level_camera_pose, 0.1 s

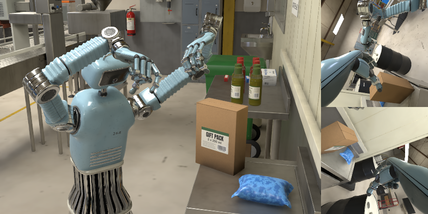R -62 316 1186, -15 85 -50, 82 -17 -55, 33, tips 18 49 128, 16 128 128, 7 69 80, -10 63 72, -21 61 62. L 141 305 1394, 28 90 -33, 66 7 75, 76, tips 16 -43 128, 25 -135 128, 6 -135 128, -11 -136 123, -27 -139 106. Camera 618, 0 30 95, 100 1 0
R484579547485585450582483445033t500500500i500500500m500500500r500500500l500500500 L535576599528590467566507575076t500500500i500500500m500500500r500500500l500500500

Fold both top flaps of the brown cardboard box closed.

Rt499500500m500500501 L533576604527591467566507575076l499501500
